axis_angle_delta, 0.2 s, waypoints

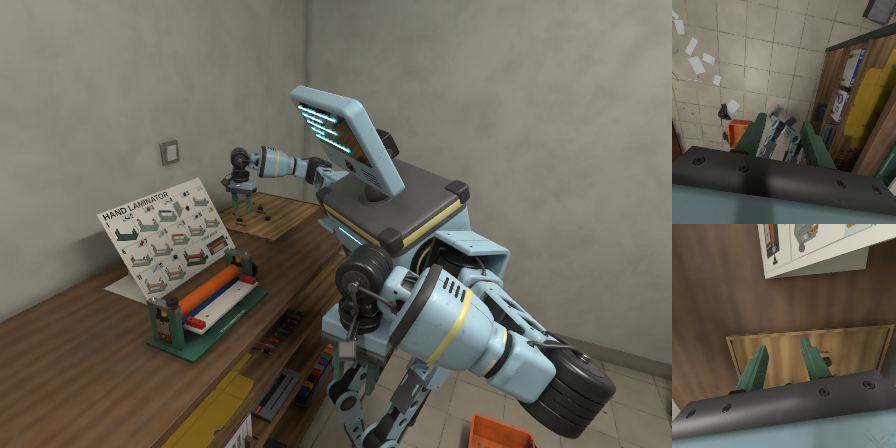R 254 -682 129, 0 0 -100, 71 -71 0, 45. L 379 338 220, 0 0 -100, 51 -86 0, 48. Base. Camera 672 726 719, -48 -78 -41, -86 50 5

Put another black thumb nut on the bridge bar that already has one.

right position: -1.0 -6.0 -2.3; rotation: -0.05 0.00 1.00 10.0
left position: 0.0 0.0 0.1; rotation: 0.19 -0.98 0.11 0.1
